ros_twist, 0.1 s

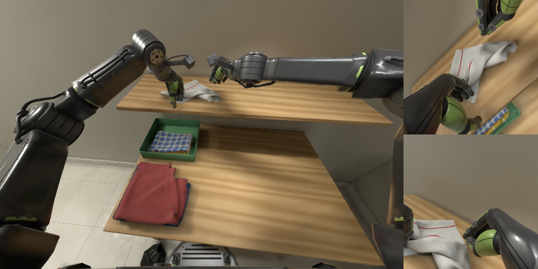R 645 -48 437, 44 36 -83, 88 1 47, 0, tips 16 48 122, 23 52 126, 4 45 122, -13 48 122, -28 50 109. L 583 99 378, -10 2 -100, -97 24 10, 44, tips 15 -18 124, 21 -76 125, 4 -76 125, -12 -77 121, -28 -79 110. Base. Head 0 46. Camera 105 0 678, 69 0 -72, 0 -100 0

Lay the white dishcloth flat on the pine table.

right_twist: {linear: {x: 0.000, y: 0.000, z: 0.000}, angular: {x: 0.00, y: 0.00, z: 0.00}}
right_gripper: {position: 0.000}
right_thumb: {thumb_x: 0.000, thumb_y: 0.000, thumb_z: 0.000}
right_index: {index_x: 0.000, index_y: 0.000, index_z: 0.000}
right_middle: {middle_x: 0.000, middle_y: 0.000, middle_z: 0.000}
right_ring: {ring_x: 0.000, ring_y: 0.000, ring_z: 0.000}
right_little: {little_x: 0.000, little_y: 0.000, little_z: 0.000}
left_twist: {linear: {x: -0.020, y: 0.008, z: -0.001}, angular: {x: 0.00, y: 0.00, z: 0.00}}
left_gripper: {position: 0.043}
left_thumb: {thumb_x: 0.000, thumb_y: 0.000, thumb_z: 0.000}
left_index: {index_x: 0.011, index_y: 0.007, index_z: 0.000}
left_middle: {middle_x: 0.000, middle_y: 0.000, middle_z: 0.000}
left_ring: {ring_x: 0.000, ring_y: 0.000, ring_z: 0.000}
left_little: {little_x: 0.000, little_y: 0.000, little_z: 0.000}
cmd_vel: {linear: {x: 0.000, y: 0.000}, angular: {z: 0.00}}
head: {pan: 0.00, tilt: 0.00}
